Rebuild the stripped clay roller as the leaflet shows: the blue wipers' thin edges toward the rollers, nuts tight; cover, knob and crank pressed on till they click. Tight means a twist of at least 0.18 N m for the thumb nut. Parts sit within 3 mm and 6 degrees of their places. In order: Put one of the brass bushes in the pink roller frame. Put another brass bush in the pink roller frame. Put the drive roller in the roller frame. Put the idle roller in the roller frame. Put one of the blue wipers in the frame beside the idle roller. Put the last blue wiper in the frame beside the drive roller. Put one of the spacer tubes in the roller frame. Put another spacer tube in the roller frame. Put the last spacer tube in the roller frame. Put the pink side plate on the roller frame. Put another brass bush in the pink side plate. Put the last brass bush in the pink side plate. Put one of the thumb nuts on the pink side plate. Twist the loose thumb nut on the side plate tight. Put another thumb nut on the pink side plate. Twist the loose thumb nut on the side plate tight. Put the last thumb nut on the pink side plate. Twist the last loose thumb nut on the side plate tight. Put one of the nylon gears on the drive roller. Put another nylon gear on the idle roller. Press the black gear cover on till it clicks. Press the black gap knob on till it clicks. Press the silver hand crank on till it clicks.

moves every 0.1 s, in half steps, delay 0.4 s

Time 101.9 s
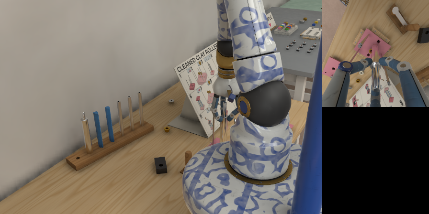C529 R544650508499600500413499550020t500483646i515509646m484509647e535518465

Rt500499500i501500500m499500500
Rt500499500i501501500m499501500
Rt500499500i501501500m499501500
Rt500498500i502501500m498501500
Rt500497499i503502499m497501499
Rm498501499
Rt500498500i501501500
hold
Rt500499501i500500501
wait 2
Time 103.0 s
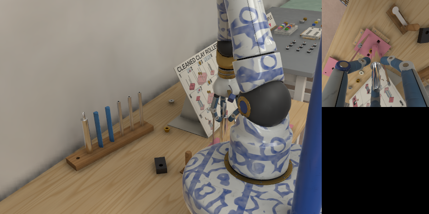C529 R544650508499600500413499550028t500479646i519511646m481511646e535518465

R500480500
R500458500
R501446498m500500501
R502444499
R500442500
R494444502t500497500i502501500m498501500
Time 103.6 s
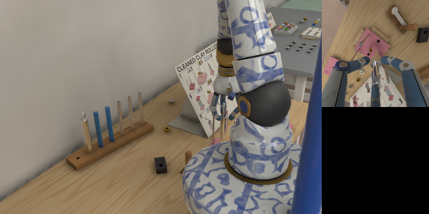C529 R544647508499600500414499550030t500477647i520511647m480512646e536518463

R471448502499496498500t500496500i503502500m497501500
R445456504499492498500t500497500
R418478506500490500500
R399498506498490501500
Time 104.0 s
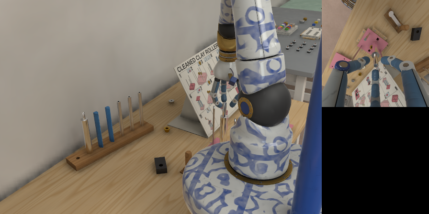C529 R544634508499600501414499550030t500477647i520511647m480512647e538513453

R392508508498488501500
R394512507500488500500
R393512506501488502500
R391512506501488502500
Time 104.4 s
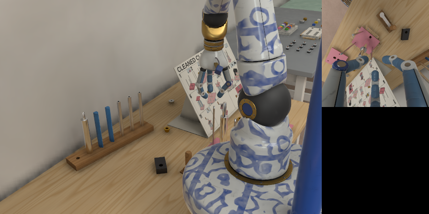C529 R527627509500600500410500544036t500474647i523513647m477513647e535511447

R392512508501488502500
R394514507501488502500
R393512506501488502500
R392512508501488502500
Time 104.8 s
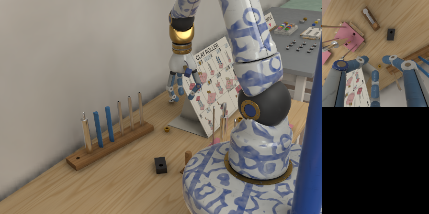C529 R506629511500600500407500537036t500474647i523513647m477513647e528514450

R394512507501488502500
R394512507501488502500
R392512508501488502500e440546514
R392512510501488502500
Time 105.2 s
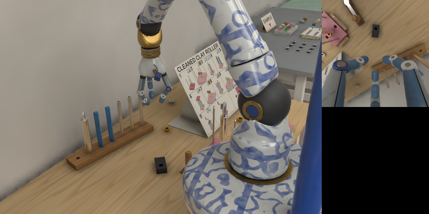C529 R483632512500600500404500528036t500474647i523513647m477513647e516520454

R392514510501488502500
R394514509501488502500
R396512509501488502500
R400510510501488502500
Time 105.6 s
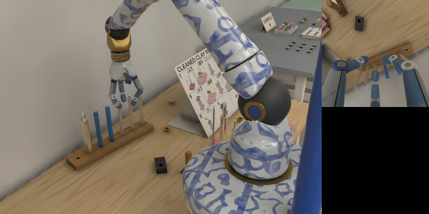C529 R459635514501600500402501519036t500474647i523513647m477513647e504529458

R417510509501490502500
R437508507501494502500
R466504506501496504500
R489502504
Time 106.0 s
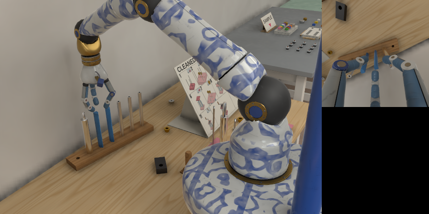C529 R436637515501600500401501510036t500474647i523513647m477513647e491543462

R501498502501500502500
hold
R501502502
R499518502
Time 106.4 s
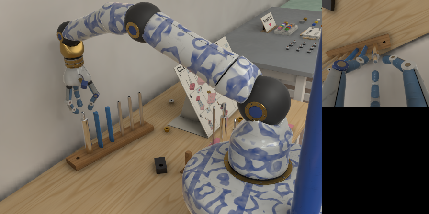C529 R424639516500600500400500505036t500474647i523513647m477513647e485556465

R499536502
R498544501
R500546500
R498538501
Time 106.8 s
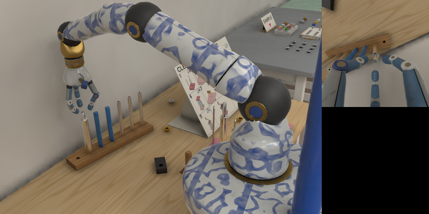C529 R424639516500600500400500506036t500474647i523513647m477513647e485556465

R500528500
R500512500
hold
R500500500
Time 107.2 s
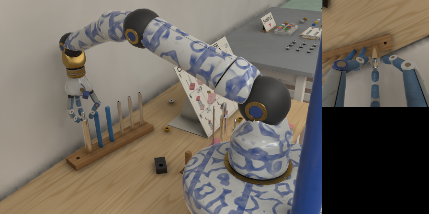C529 R424649517500600500400500506036t500474647i523513647m477513647e483560467

Rt500506500i495497500m505497500
hold
Rt500506500i495497500m505497500
Rt500506500i495497500m506497500
Rt500506500i495497500m506497500
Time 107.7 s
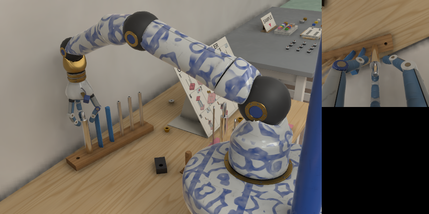C529 R424652517500600500400500505036t500474647i523513647m477513647e483561467

Rt500501500i495497500
Rt500508496i490494494m510494494
Rt500516491i480488487m520488487
Rt500523487i473485480m527485480
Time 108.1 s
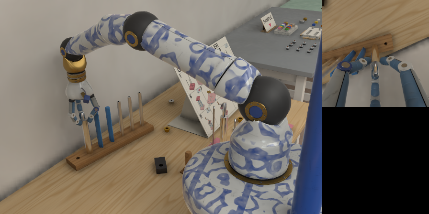C529 R424651517500600500400500505023t500481647i517510647m483510647e483561467

Ri474485482m526485482
Rt500521488
hold
hold
hold
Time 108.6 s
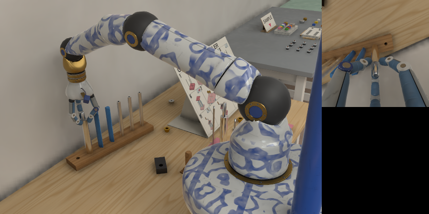C529 R424652517500600500400500505019t500483646i515509646m485508647e483562467

hold
hold
R500496500
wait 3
R502482499
R502462499
R507442496500498500500
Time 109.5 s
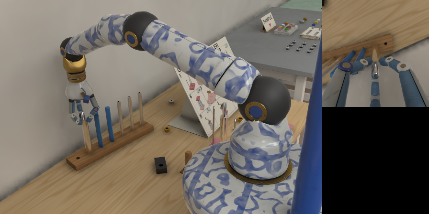C529 R424651517500600500400500505018t500483646i515509646m485508647e483562467

R517430493500496500500
R540424481500490500500
R565426472500484500500
R581438465499480498500
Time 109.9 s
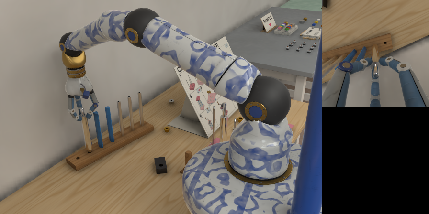C529 R424646517500600500400500505018t500483646i515509646m485508647e483559467

R591450462499476498500
R596460464499474498500t500520489i475484482e563422460
R599462470499474498500
R602462477499474498500
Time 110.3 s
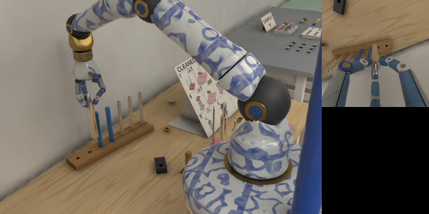C529 R435631512499600500400499497018t500483646i515509646m485508647e491543462

R604462485499474498500
R605462493499474498500
R605464501501474496500
R605464510501476496500
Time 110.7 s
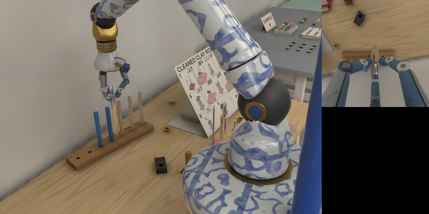C529 R456622505499600500403499478018t500483646i515509646m485508647e506525453

R605462514499476498500
R603462517499476498500
R604464518499474498500
R604464518499474498500
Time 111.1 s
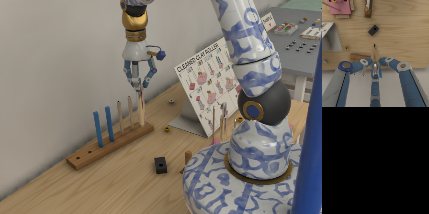C529 R478614504499600501409500460018t500483646i515509646m485508647e522514447

R604462518499476498500i476483482
R604462518499476498500
R604464518501476498500
R604466518501476498500
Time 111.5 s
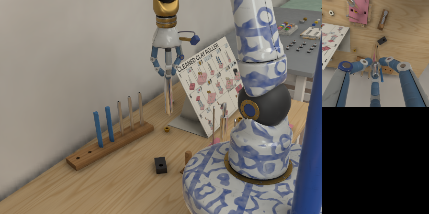C529 R501606507499600500418499443018t500483646i515509646m485508647e535510442

R602470519499476498500
R598488518499476498500
R588512515499478498500
R564536512499484498500
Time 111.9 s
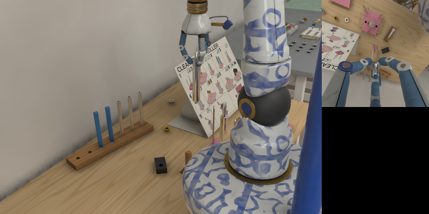C529 R523599511499600500429500429018t500483646i515509646m485508647e543508437

R540554507501492498500
R520564504501496498500
R509568501
R502570501
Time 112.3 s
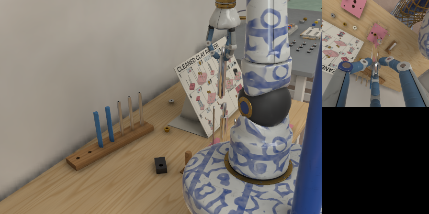C529 R544599514499600499443499418018t500483646i515509646m485508647e546508437

R500570500
R498568499
R499568498
R500568500
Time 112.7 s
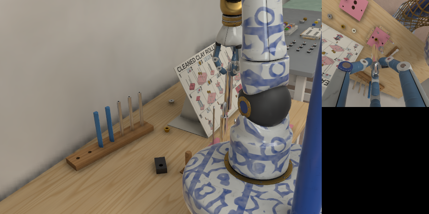C529 R548613515500600499445500416018t500483646i515509646m485508647e544509444

R500566500
R500560500
R499546498501500502500
R499526498
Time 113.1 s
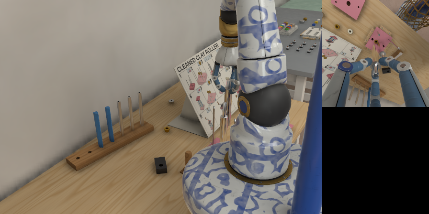C529 R548631515501600499445500416018t500483646i515509646m485508647e540513455

hold
hold
hold
R499506498
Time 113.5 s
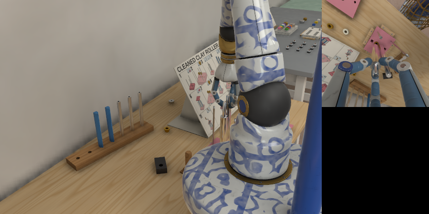C529 R548642515500600499445499416018t500483646i515509646m485508647e539517463

R501514496
R502516493501500498500
R503512495
R501506496
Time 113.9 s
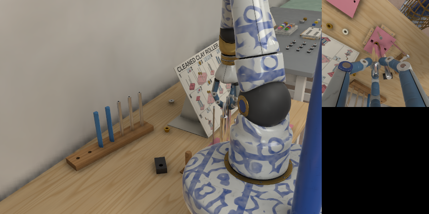C529 R548642515500600500445500416018t500483646i515509646m485508647e539517463

hold
hold
hold
hold
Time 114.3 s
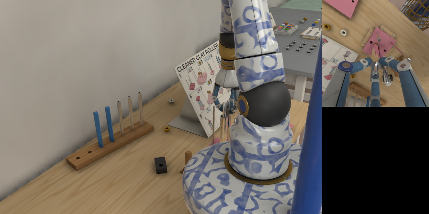C529 R548645514501600500445501416018t500483646i515509646m485508647e539518464

hold
R500500500m525484482
hold
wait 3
R499500498
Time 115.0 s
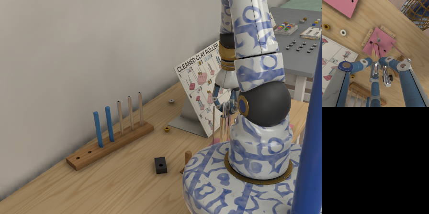C529 R548646514501600500445501416018t500483646i515509646m485508646e539518464

R499502496
R499506498
R500508500
R500508500
R500508500e512502507
R500508500e515502508
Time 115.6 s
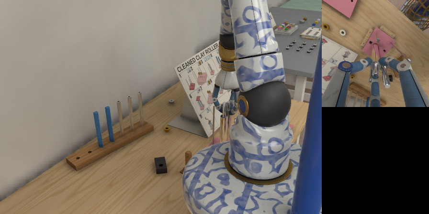C529 R548646513501600500445501416018t500483646i515509646m485508646e539518465

R500508500
R500508500
R500506500
hold
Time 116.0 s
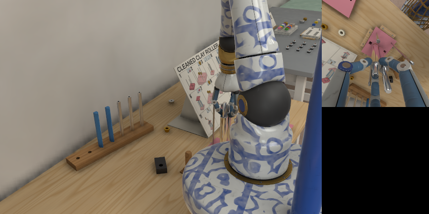C529 R548649513501600500445501416018t500483646i515509646m485508646e540519466

hold
R500498500
hold
hold
hold
